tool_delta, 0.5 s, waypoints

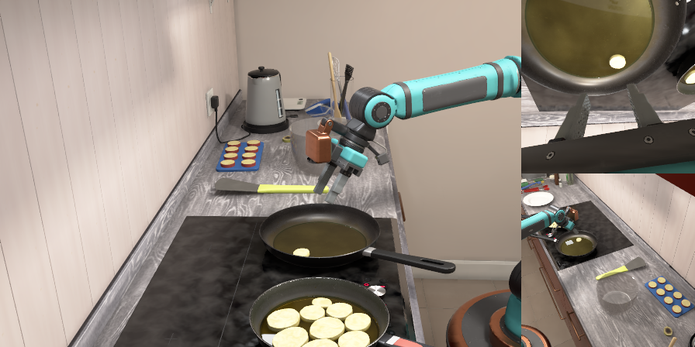R 119 577 1319, -51 84 -19, 34 0 -94, 51. Camera 717, -2 37 93, 100 5 0

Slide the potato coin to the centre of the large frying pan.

R486525612493498489500
